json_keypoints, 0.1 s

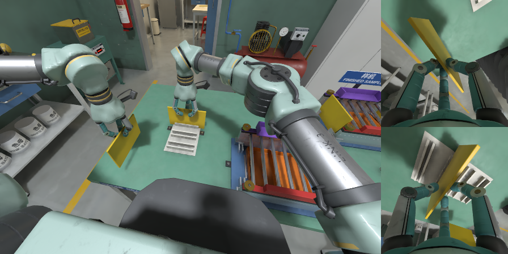R 557 128 904, 0 1 -100, -100 0 0, 27, tips 0 -22 146, 19 11 146, -19 11 146. L 363 319 942, 0 0 -100, 0 -100 0, 1, tips 0 11 147, 5 -5 146, -5 -5 145. Base. Camera 103 19 1330, 65 13 -75, 19 -98 0
{"right": {"points": [556.7, 127.1, 1024.1, 580.2, 127.7, 904.0, 532.9, 127.6, 904.1], "thumb": [0.0, -21.6, 146.3], "index": [19.0, 10.6, 146.3], "middle": [-18.6, 11.0, 146.5]}, "left": {"points": [363.3, 319.5, 1062.2, 362.7, 308.8, 942.3, 362.8, 329.7, 942.2], "thumb": [0.0, 11.1, 146.5], "index": [5.0, -4.9, 145.6], "middle": [-5.3, -4.9, 145.3]}, "base": [0.0, 0.0, 0.000]}

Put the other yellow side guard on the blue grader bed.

{"right": {"points": [556.7, 126.9, 1024.1, 575.9, 127.6, 904.0, 537.3, 127.5, 904.1], "thumb": [0.0, -18.1, 146.3], "index": [15.5, 9.1, 146.3], "middle": [-15.1, 8.5, 146.5]}, "left": {"points": [363.2, 319.5, 1063.2, 362.6, 297.9, 943.3, 362.8, 340.6, 943.2], "thumb": [0.0, -12.6, 131.7], "index": [-20.0, 11.2, 123.6], "middle": [19.5, 11.2, 123.4]}}
